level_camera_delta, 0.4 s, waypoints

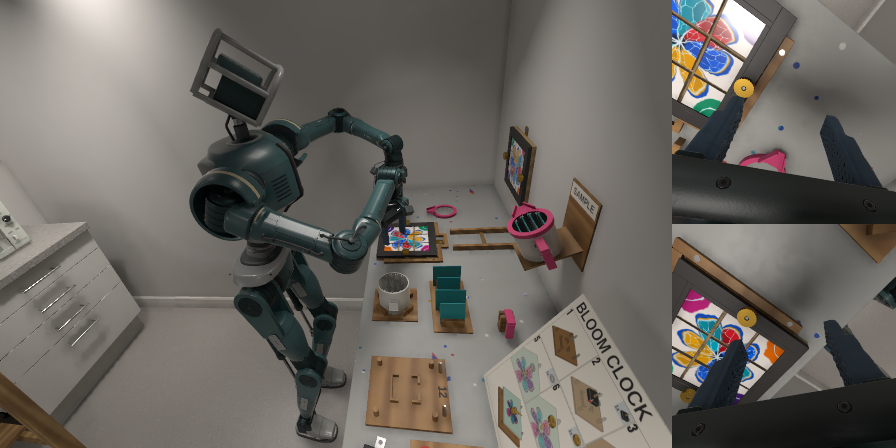R 91 619 893, 0 100 1, -76 1 -65, 70. L 139 619 1161, 0 100 0, -19 0 98, 70. Base. Camera 751, -9 52 85, 99 16 0

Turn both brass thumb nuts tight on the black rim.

R492501493499489500500 L495500510500489500500 B500500500
